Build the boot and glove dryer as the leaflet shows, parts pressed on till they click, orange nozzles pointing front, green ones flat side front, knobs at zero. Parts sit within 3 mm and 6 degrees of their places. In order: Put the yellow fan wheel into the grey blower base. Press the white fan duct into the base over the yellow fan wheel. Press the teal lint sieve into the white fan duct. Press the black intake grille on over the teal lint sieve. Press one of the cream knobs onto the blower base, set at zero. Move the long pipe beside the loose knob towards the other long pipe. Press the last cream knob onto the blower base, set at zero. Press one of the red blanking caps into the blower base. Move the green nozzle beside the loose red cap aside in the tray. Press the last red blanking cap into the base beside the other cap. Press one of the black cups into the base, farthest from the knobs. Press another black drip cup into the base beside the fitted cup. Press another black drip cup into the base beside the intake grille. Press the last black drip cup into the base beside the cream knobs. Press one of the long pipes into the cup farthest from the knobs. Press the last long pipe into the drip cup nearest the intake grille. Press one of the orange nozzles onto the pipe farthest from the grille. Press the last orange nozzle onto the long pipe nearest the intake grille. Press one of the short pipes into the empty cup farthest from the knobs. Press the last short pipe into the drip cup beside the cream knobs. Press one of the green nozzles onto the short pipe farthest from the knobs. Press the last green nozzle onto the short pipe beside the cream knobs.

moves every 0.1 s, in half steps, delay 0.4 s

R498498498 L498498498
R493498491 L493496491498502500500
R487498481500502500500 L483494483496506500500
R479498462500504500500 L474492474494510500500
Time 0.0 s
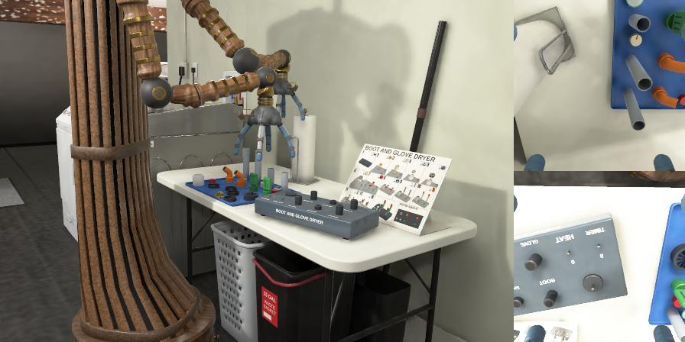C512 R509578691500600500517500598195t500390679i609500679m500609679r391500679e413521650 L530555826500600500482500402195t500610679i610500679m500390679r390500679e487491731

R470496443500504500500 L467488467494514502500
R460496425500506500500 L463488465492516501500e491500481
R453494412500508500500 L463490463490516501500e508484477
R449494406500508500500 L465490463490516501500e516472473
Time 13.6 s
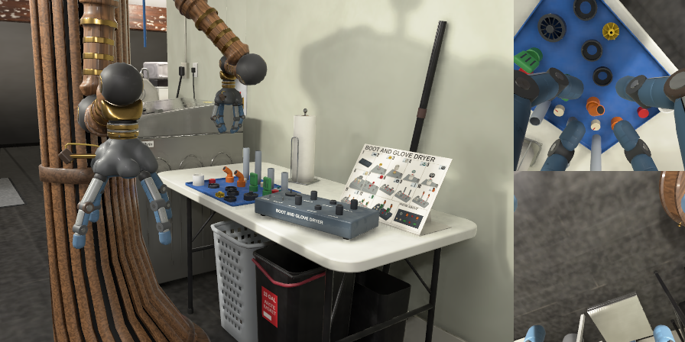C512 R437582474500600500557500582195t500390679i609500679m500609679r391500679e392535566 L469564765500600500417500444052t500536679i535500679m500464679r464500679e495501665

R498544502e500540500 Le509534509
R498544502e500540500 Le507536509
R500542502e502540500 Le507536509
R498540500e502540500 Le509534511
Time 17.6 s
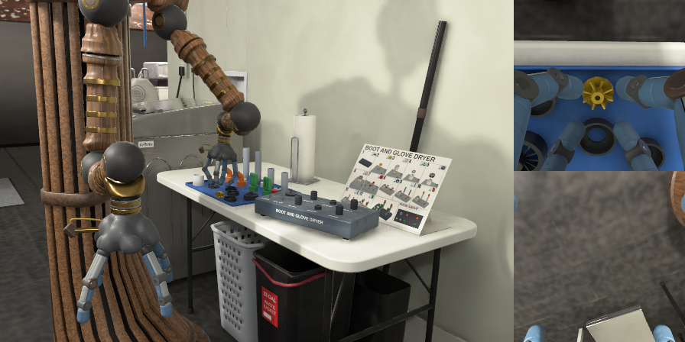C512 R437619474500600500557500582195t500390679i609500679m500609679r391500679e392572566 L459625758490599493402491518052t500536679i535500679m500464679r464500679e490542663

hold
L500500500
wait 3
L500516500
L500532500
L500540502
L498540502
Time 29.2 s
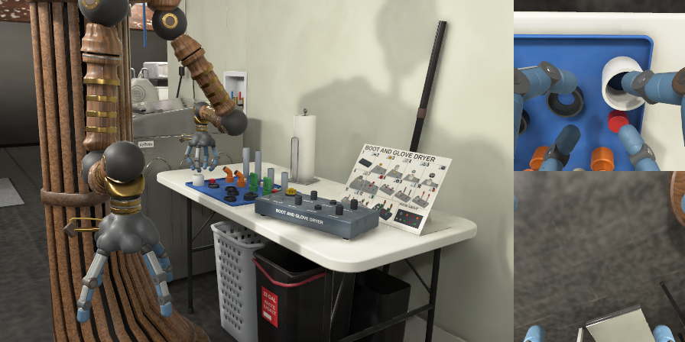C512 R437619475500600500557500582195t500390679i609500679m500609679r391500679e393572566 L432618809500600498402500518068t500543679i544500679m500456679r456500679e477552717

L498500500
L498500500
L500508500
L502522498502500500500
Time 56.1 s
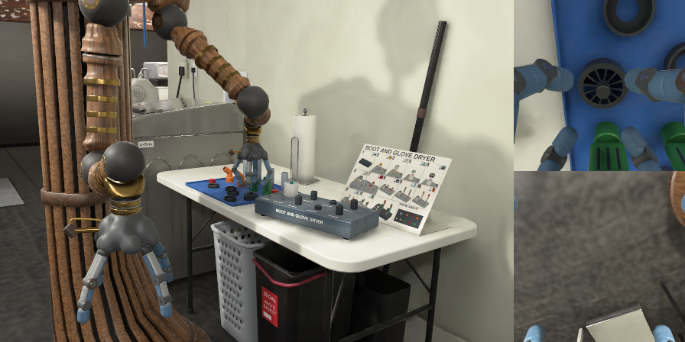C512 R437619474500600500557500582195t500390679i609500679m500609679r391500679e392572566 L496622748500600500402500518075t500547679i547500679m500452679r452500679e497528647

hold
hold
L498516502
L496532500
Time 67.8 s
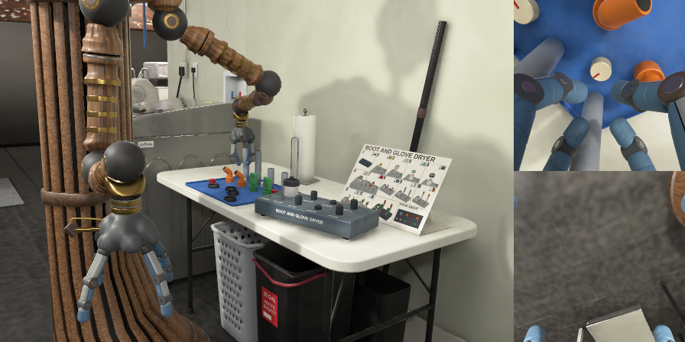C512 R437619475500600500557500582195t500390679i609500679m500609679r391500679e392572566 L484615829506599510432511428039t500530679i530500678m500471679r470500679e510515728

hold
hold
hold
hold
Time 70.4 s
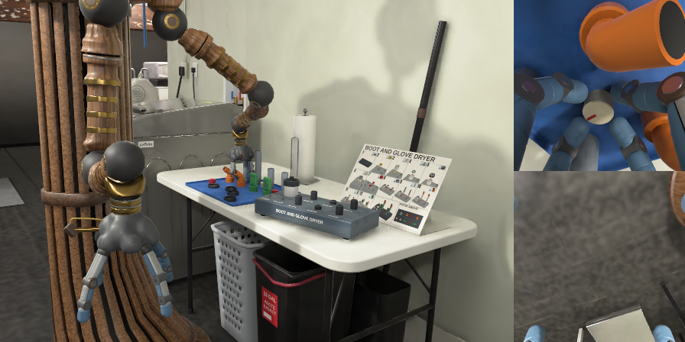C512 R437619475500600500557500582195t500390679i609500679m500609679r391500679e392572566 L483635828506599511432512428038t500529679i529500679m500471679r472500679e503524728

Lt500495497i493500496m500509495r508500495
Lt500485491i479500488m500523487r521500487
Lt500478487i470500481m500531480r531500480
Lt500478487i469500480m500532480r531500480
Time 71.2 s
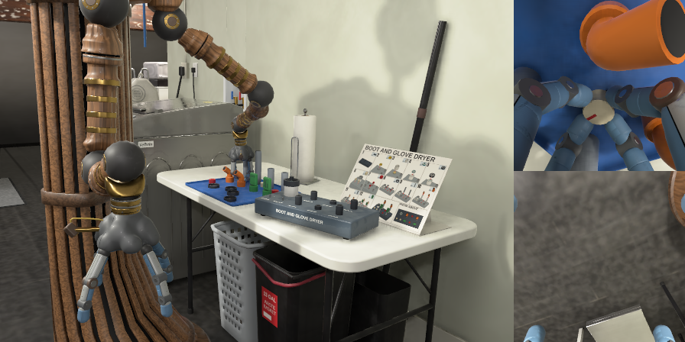C512 R437619475500600500557500582195t500390679i609500679m500609679r391500679e392572566 L483635828506599511432512428025t500522678i523500678m500478678r479500678e503524728

L498484498
L500470500r535501475
L500448498e519476493
L496430494e527468488
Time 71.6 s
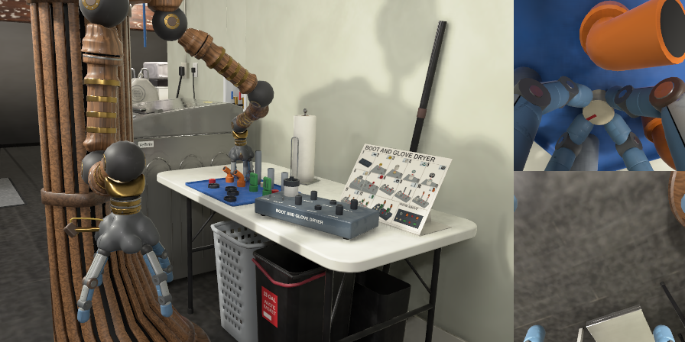C512 R437619475500600500557500582195t500390679i609500679m500609679r391500679e392572566 L483635828506599511432512428025t500522678i523500678m500478678r479500678e503524728

L491414481e534462477
L489410465500500502500e537464463
L485424439e535472445
L479448416498498502500e530482430
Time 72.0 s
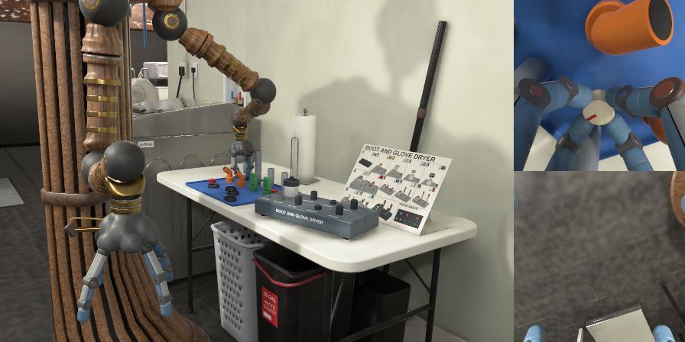C512 R437619475500600500557500582195t500390679i609500679m500609679r391500679e392572566 L483627828506599511432512428025t500522678i523500678m500478678r479500678e506521727

L478472402e525490420
L478490394498496500500e519496415
L483498392e513498411
L489502393498498502500e512492407
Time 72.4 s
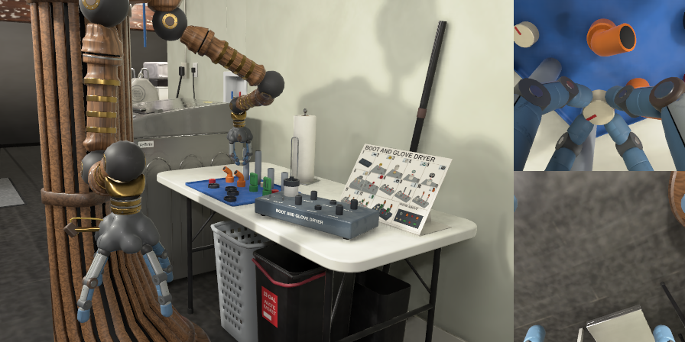C512 R437619475500600500557500582195t500390679i609500679m500609679r391500679e392572566 L481610818506599512432513428024t500522678i523500678m500478678r479500678e513514719

L493502391496498502500e510486406
L499502392496496500500e508482406
L503502392e504478402
L509504392498498502500e502470400
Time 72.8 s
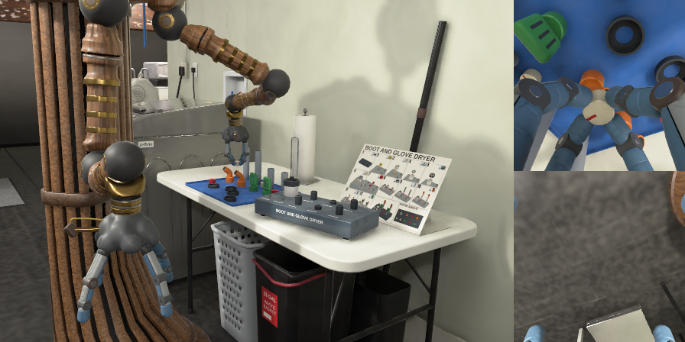C512 R437619475500600500557500582195t500390679i609500679m500609679r391500679e392572566 L477607795506599512434513426024t500522678i523500678m500478678r479500678e518513700

L512502395498498502500e498464400
L518502395498496502500e494458401
L524502398e492448401
L530502400498498500500
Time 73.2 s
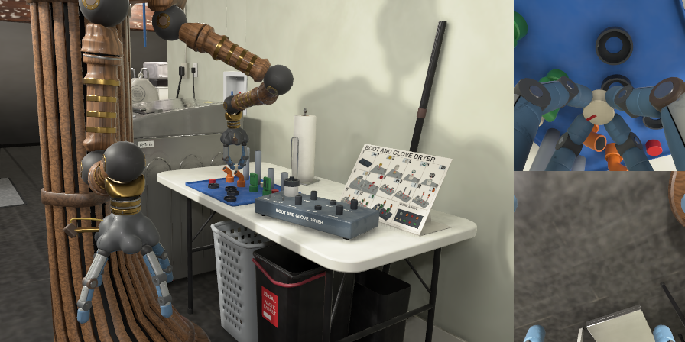C512 R437619474500600500557500582195t500390679i609500679m500609679r391500679e392572566 L478608771506599511435512425024t500522678i523500678m500478678r479500678e519509678

L534502402498496500500
L540502403e483434416
L546500405498498500500
L550500408498498500500
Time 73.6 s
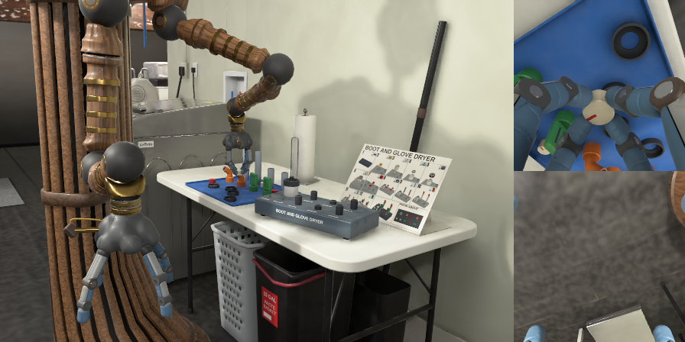C512 R437619474500600500557500582195t500390679i609500679m500609679r391500679e392572566 L482608748505599511437512423024t500522678i523500678m500478678r479500678e518500656

L553502410498498502500e466446427
L557502412498498502500e452462420
L561502417498496500500e438484417
L563502421e430500420
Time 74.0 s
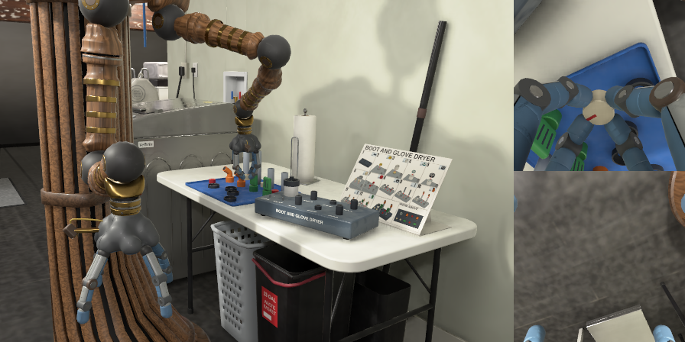C512 R437619474500600500557500582195t500390679i609500679m500609679r391500679e392572566 L492609727505599511439511422024t500522678i523500678m500478678r479500678e513487636

L556506432t500475484r535501476e443504441
L549510446498498500500e451514456
L535516465
L520518482
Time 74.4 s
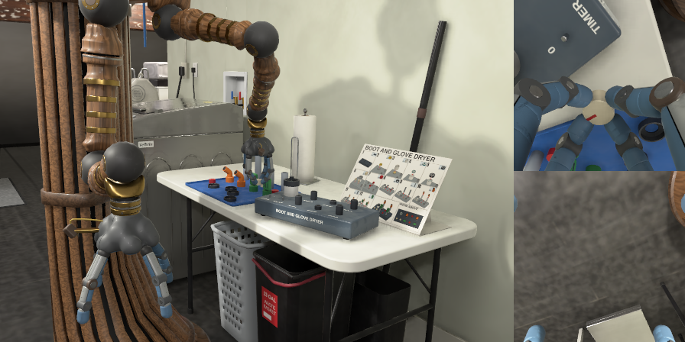C512 R437619474500600500557500582195t500390679i609500679m500609679r391500679e392572566 L505609707504599510441510420024t500522678i523500678m500478678r479500678e502478618

L506512495
hold
hold
hold
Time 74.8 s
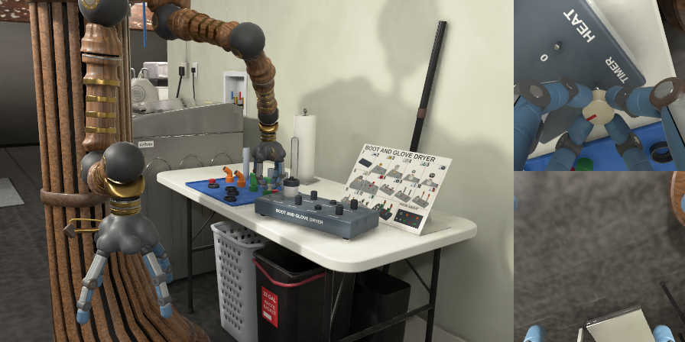C512 R437619474500600500557500582195t500390679i609500679m500609679r391500679e392572566 L514612696503599509442510419024t500522678i523500678m500478678r479500678e492480608

hold
hold
L500502504
hold
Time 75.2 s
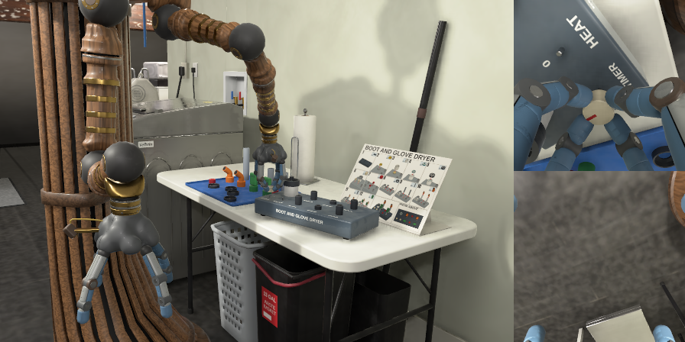C512 R437619474500600500557500582195t500390679i609500679m500609679r391500679e392572566 L515613695504600509441510419024t500522678i523500678m500478678r479500678e492481608

L498500504
hold
hold
L498504502500494500500e500502500
L498508502500488500500e494512498
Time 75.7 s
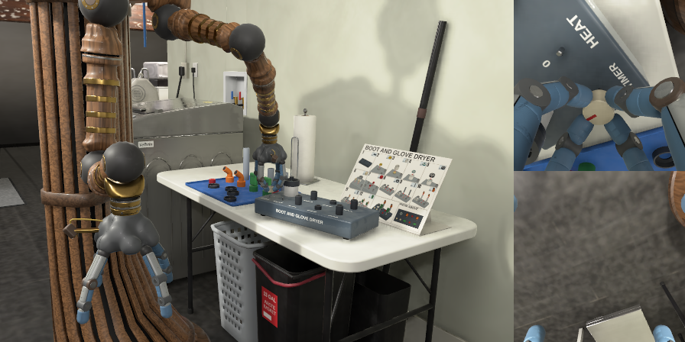C512 R437619474500600500557500582195t500390679i609500679m500609679r391500679e392572566 L515613696504600509441510419024t500522678i523500678m500478678r479500678e492481609

L498514502500490500500e488524497
L500520502e484530495
L500524502
L498524502
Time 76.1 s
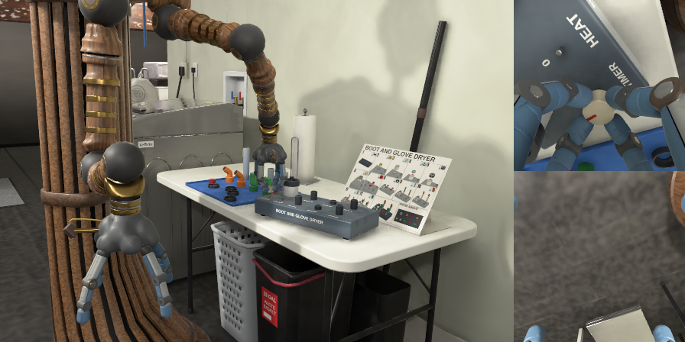C512 R437619474500600500557500582195t500390679i609500679m500609679r391500679e392572566 L515613696504600509443510418024t500522678i523500678m500478678r479500678e492482609

L498524504
L498522504
L496522504i465500476m500537475r536500475
L496520504
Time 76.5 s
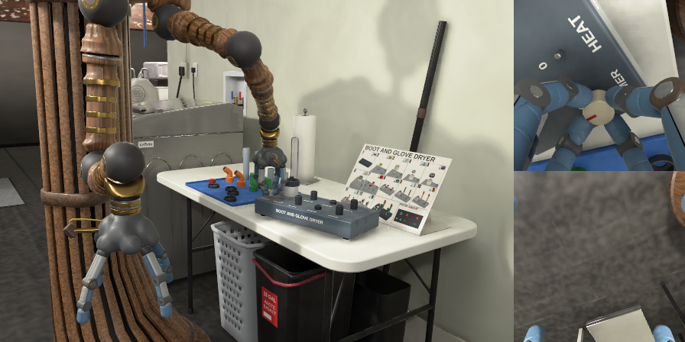C512 R437619474500600500557500582195t500390679i609500679m500609679r391500679e392572566 L515618696503600510447510416024t500522678i523500677m500478678r479500678e489487608

hold
hold
L498506502
L498494502
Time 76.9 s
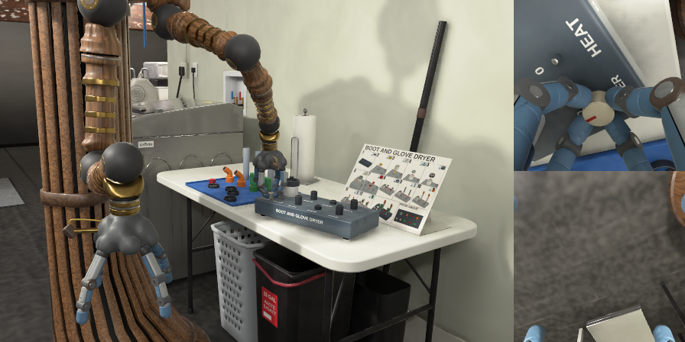C512 R436619474500600500557500582195t500390679i609500679m500609679r391500679e392572566 L515620696503599510447510416024t500521677i523500677m500478678r479500677e489489609

L498492502
L498494502502500500500
hold
hold
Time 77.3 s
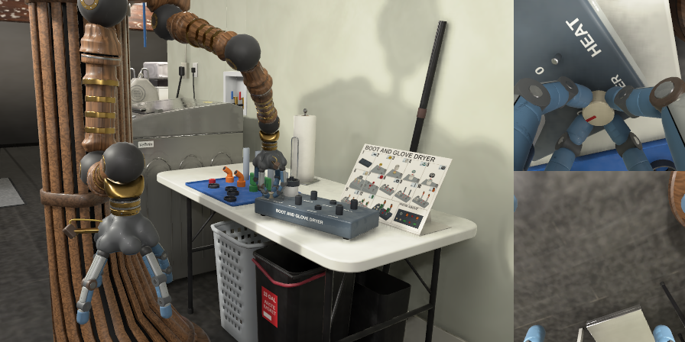C512 R437619474500600500557500582195t500390679i609500679m500609679r391500679e392572566 L515619696503599510447510416024t500522677i523500677m500478678r479499677e489489609

L498498504
L498502504t500481489i472500483m500529482r528500482
L498502502t500493497i490500495m500511495r510500495
Lt500501500i501500500m500499500r499500500
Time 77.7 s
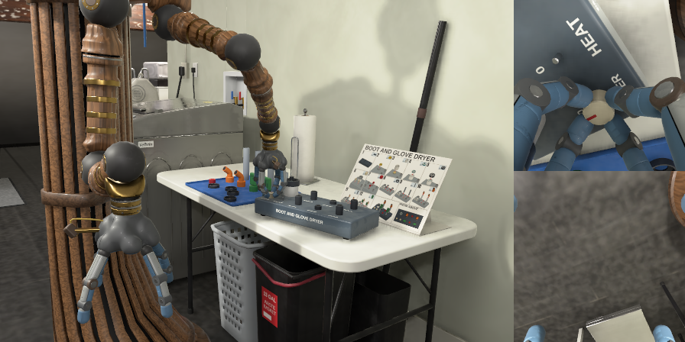C512 R437619474500600500557500582195t500390679i609500679m500609679r391500679e392572566 L515619696503599510447510416024t500522678i523500677m500478678r479500678e489488608

Lt500501500i501500500m500499500r499500500
Lt500501500i501500500m500499500r499500500
Lt500502499i501500499m500498499r498500499
Lt500505500i504500500m500495500r494500500
Lt500506500i506500500m500493500r493500500
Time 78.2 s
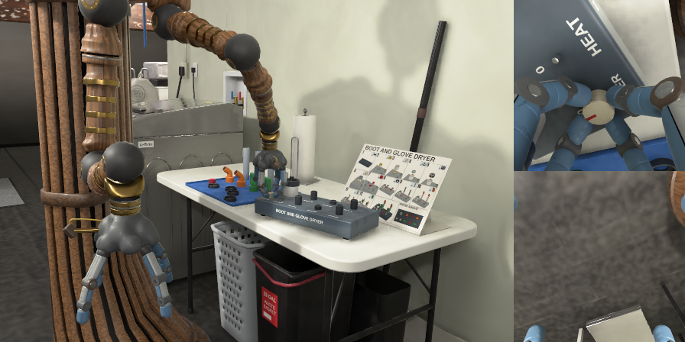C512 R437619474500600500557500582195t500390679i609500679m500609679r391500679e392572566 L515619696503599510447510416028t500524678i525500678m500476679r477500678e489489608

Lt500505501i505500501m500495501r495500501
Lt500504501i502500501
Lt500504502
hold
Lt500504502
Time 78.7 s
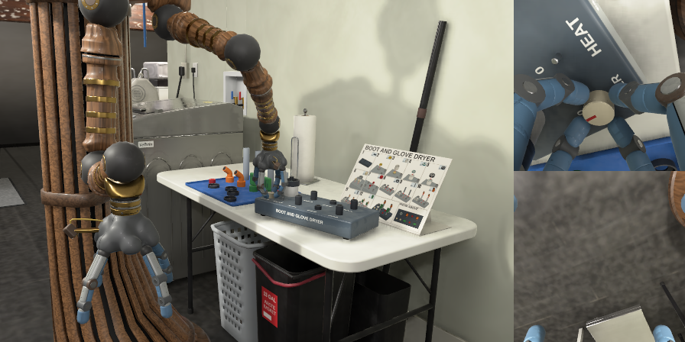C512 R437619474500600500557500582195t500390679i609500679m500609679r391500679e392572566 L515619696503599510447510416037t500527678i529500678m500471678r472500678e489489608

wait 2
L498490502t500504502
L498472502
L500448506t500501500
L499432516t500499499i501500500r499500500e510452495
L495426538t500498499e525458512
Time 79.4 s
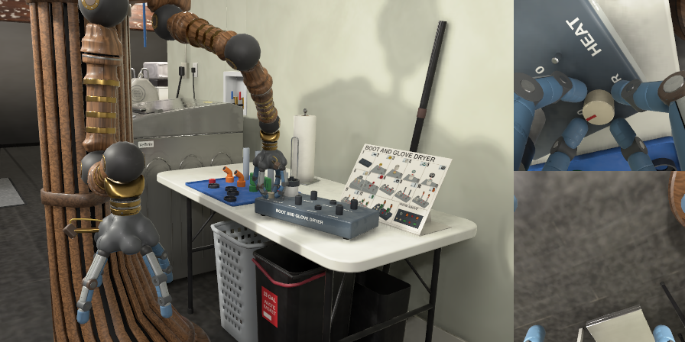C512 R437619474500600500557500582195t500390679i609500679m500609679r391500679e392572566 L515619696503599510447510416042t500530678i531500679m500469679r470500679e489489608

L493430564e538472527
L491448590498500502500e552498548
L490468604e561518567
L487484611498500502500e564530579
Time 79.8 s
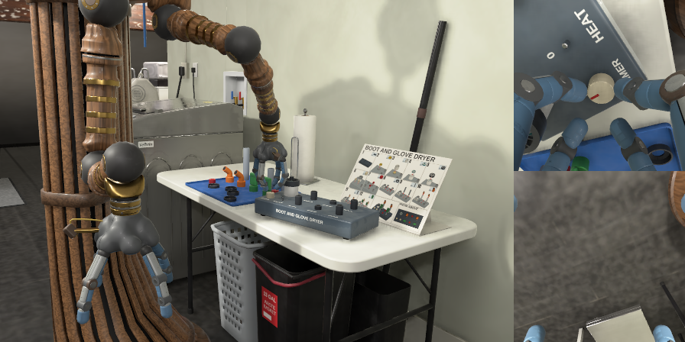C512 R437619474500600500557500582195t500390679i609500679m500609679r391500679e392572566 L515609697503599510447511416045t500533680i531500679m500469679r470500679e489482606

L487488611496502502500
L487488609
L487490609498500500500e552532597
L487490609498500500500e550526602
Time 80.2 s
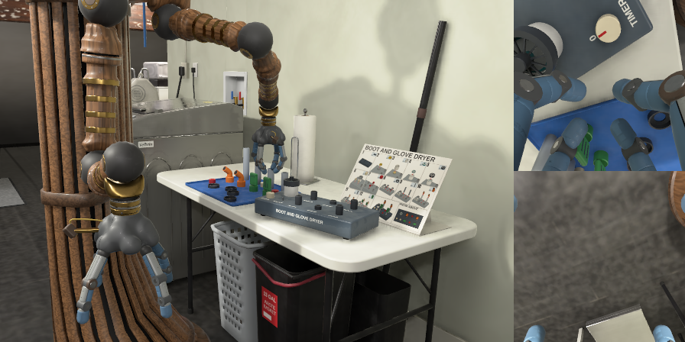C512 R437619474500600500557500582195t500390679i609500679m500609679r391500679e392571566 L513597714503600509447509416043t500532679i532500679m500469679r469500679e500480616

L487490611e544524604
L487490611498502500500e538524607
L487490609e532520607
L487488609498500500500
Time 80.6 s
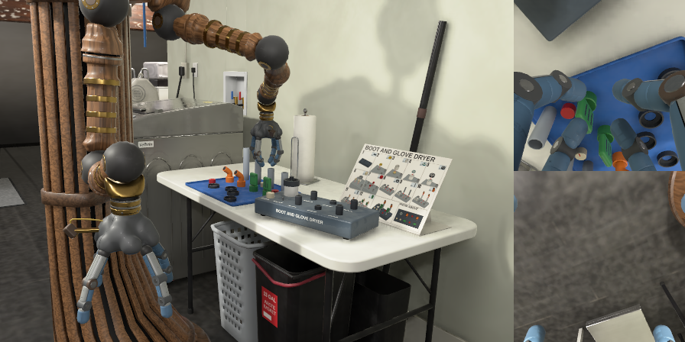C512 R437619474500600500557500582195t500390679i609500679m500609679r391500679e392572566 L511595738502600507446507416043t500532679i532500679m500469679r469500679e513488636

L487488609
L487488609500500500500e513512607
L485490607500502500500e509506609
L487488607498502500500e503504609
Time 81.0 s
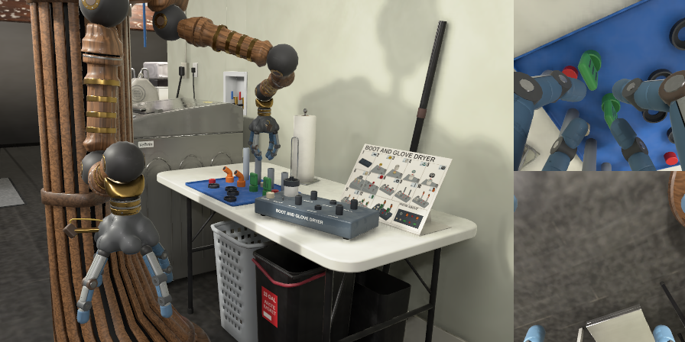C512 R437619474500600500557500582195t500390679i609500679m500609679r391500679e392572566 L509593762501600505445505417043t500532679i532500679m500469679r469500679e522493660

L487488607e497504608
L487490607500500500500e491502606
L488492605500500500500e486502603
L488496593500500500500e482502593
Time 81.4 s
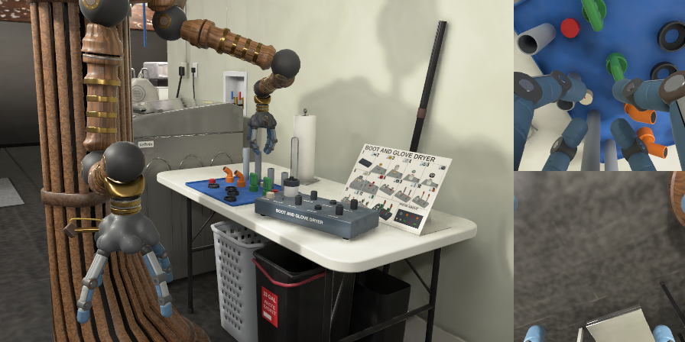C512 R437619474500600500557500582195t500390679i609500679m500609679r391500679e392572566 L506590786501600503444503417043t500532679i532500679m500469679r469500679e525495685

L490502579500500500500e482504577
L494506556e484506553
L495506532e489506531
L497504512
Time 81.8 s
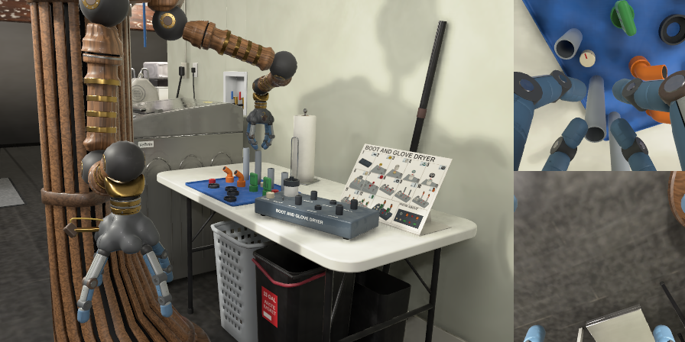C512 R437619475500600500557500582195t500390679i609500679m500609679r391500679e392571566 L504588810500600501444500417043t500532679i532500679m500469679r469500679e524496710

hold
hold
hold
hold
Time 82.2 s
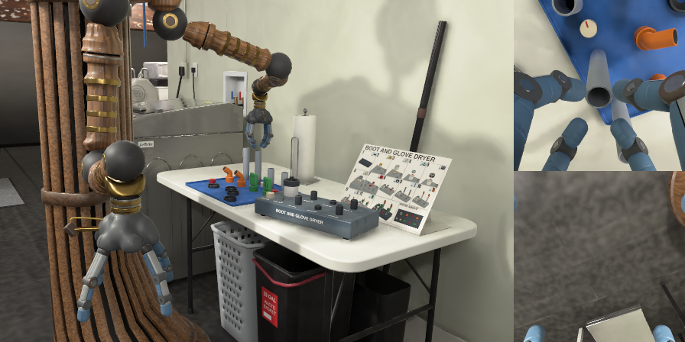C512 R437619475500600500557500582195t500390679i609500679m500609679r391500679e392572566 L503590823499600500444499417043t500532679i532500679m500469679r469500679e520496723

hold
hold
L498496494
hold
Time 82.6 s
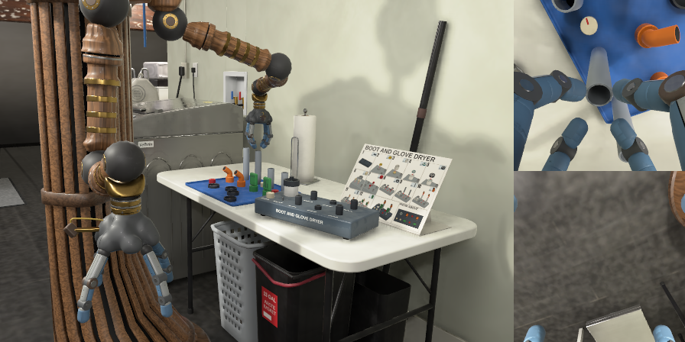C512 R437619475500600500557500582195t500390679i609500679m500609679r391500679e392572566 L503590824499600501444500417043t500532679i532500679m500469679r469500679e520497723

hold
hold
L496514500498502498500
L496532498
L498540498
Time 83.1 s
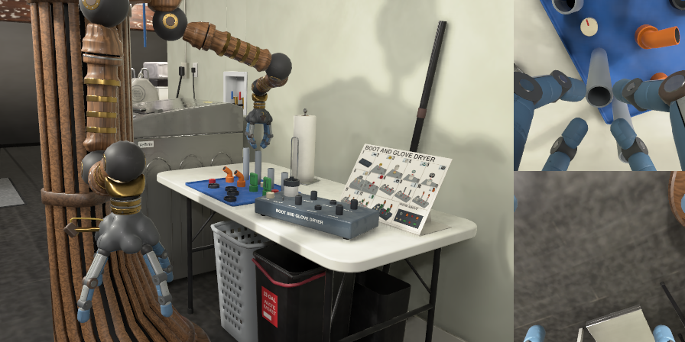C512 R437619475500600500557500582195t500390679i609500679m500609679r391500679e392572566 L503590823500600501444500417043t500532679i532500679m500469679r469500679e520497723

L500538500
L496530500e494512504
L496520498
L498508498
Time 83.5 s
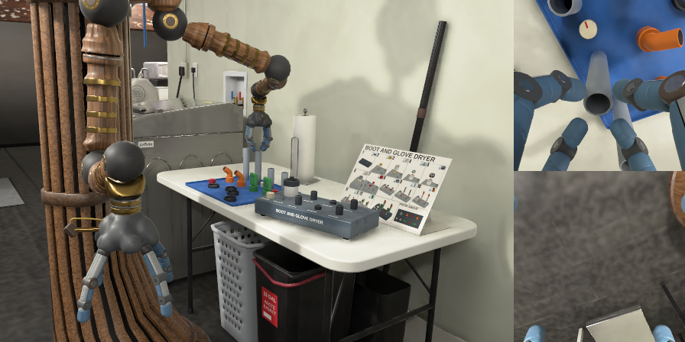C512 R437619475500600500557500582195t500390679i609500679m500609679r391500679e392572566 L503595823500600500443500418043t500532679i532500679m500469679r469500679e519499724

hold
hold
Lt500497500i498500500m500503500r502500500
Lt500491500i492500500m500505500r508500500
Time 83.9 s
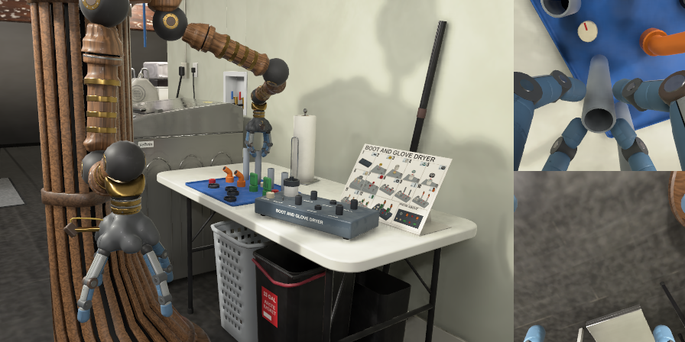C512 R437619475500600500557500582195t500390679i609500679m500609679r391500679e392572566 L503601823500600500443500418043t500532679i532500679m500469679r469500679e518502724

Lt500495500i490500500m500506500r510500500
Lt500494500i495500500m500506500r505500500
Lt500496500i496500500m500506500r504500500
Lt500490495i486500493m500514493r514500493
Lt500482489i472500483m500526483r527500483
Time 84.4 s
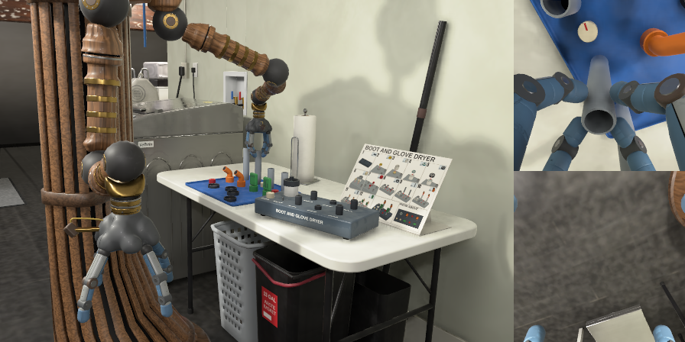C512 R437619475500600500557500582195t500390679i609500679m500609679r391500679e392572566 L503601823500600500443500418034t500526679i527500679m500472679r473500679e517502724

Lt500480487i471500481m500528481r529500481
Lt500483490i474500484m500524485r525500484
Lt500481489i472500482m500527483r528500483
Lt500479488i469500480m500530481r531500480
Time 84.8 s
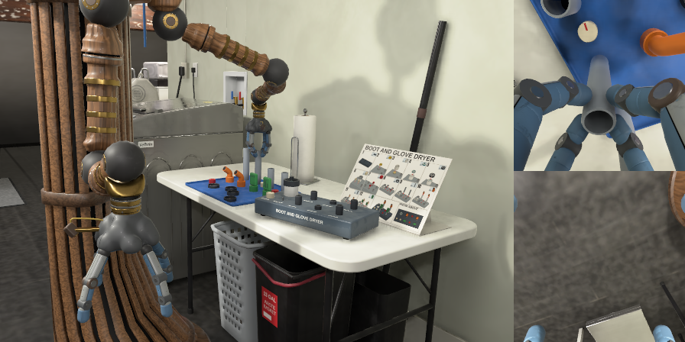C512 R437619475500600500557500582195t500390679i609500679m500609679r391500679e392572566 L503601823500600500443500418027t500523679i523500679m500476679r477500679e518502724

Lt500479487i468500479m500531480r532500479
hold
L498494498m500530480
L498484498
L498470500
L496450500i468501479m501531480
